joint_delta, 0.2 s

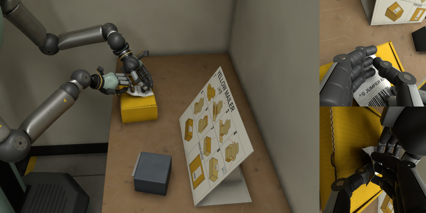R joints 32 12 -74 95 9 -49 51, 549 178 115, 67 50 -54, 54 16 82, 0, tips 0 -6 144, 23 6 146, 0 7 147, -23 0 144. L joints 12 20 5 93 -67 -33 154, 621 193 108, 56 -53 -64, -31 -85 43, 0, tips 0 9 145, 23 -2 146, 0 -6 148, -23 0 145. Torso joints 817. Base. Camera 742 -887 942, -4 75 -66, 100 4 -2

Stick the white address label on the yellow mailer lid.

R500500500499499500500500t500510495i500497499m500487494r500500500 L500499499497503500496500t500497499i500501499m500503498r500499500 B500500500
